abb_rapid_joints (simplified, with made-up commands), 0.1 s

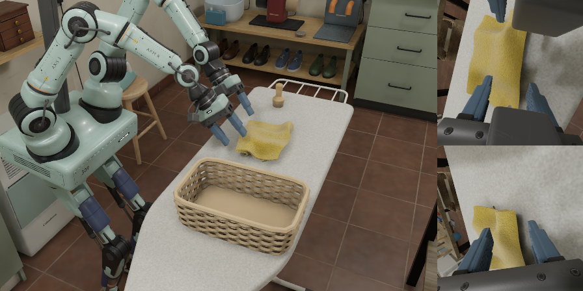R joints -62 41 -43 96 -22 18 -56, 486 47 942, 61 9 -79, -77 -16 -61, 55. L joints -14 13 -11 115 -14 6 -78, 465 155 945, 64 -22 -74, -77 -16 -62, 55. Torso joints 289. Camera 900 -891 1632, -36 73 -58, 90 43 -2
T_ROB_R: MoveAbsJ [-62.0,40.7,-42.6,96.2,-21.7,18.4,-55.6], v10, fine, tool0;
T_ROB_R: g_MoveTo 55.0;
T_ROB_L: MoveAbsJ [-13.9,12.6,-11.4,115.0,-14.1,5.7,-78.1], v10, fine, tool0;
T_ROB_L: g_MoveTo 55.0;
Set_torso [289.1];

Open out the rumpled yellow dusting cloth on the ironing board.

T_ROB_R: MoveAbsJ [-58.8,44.1,-40.8,93.8,-21.1,16.5,-55.6], v150, fine, tool0;
T_ROB_L: MoveAbsJ [-7.5,16.6,-6.4,113.0,-12.9,3.4,-80.5], v300, fine, tool0;
